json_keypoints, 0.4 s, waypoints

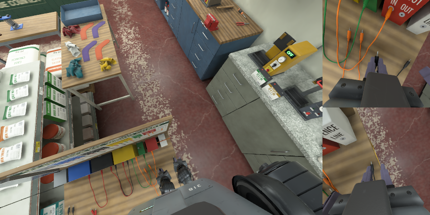R 92 -120 86, 35 -8 -93, -22 -98 0, 26. L 59 36 81, 35 9 -93, 26 -97 0, 11. Base. Camera 212 -19 1060, 34 -12 -93, -33 -94 0
{"right": {"points": [50.0, -110.8, 198.2, 96.8, -97.7, 86.1, 86.9, -142.6, 86.1]}, "left": {"points": [17.4, 24.8, 193.2, 63.0, 20.6, 81.2, 55.0, 50.6, 81.2]}, "base": [0.0, 0.0, 0.000]}

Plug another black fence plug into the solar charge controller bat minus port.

{"right": {"points": [49.5, -87.6, 198.2, 96.4, -74.4, 86.1, 86.5, -119.3, 86.1]}, "left": {"points": [34.8, 52.7, 197.2, 79.1, 54.4, 85.2, 73.9, 73.7, 85.3]}}
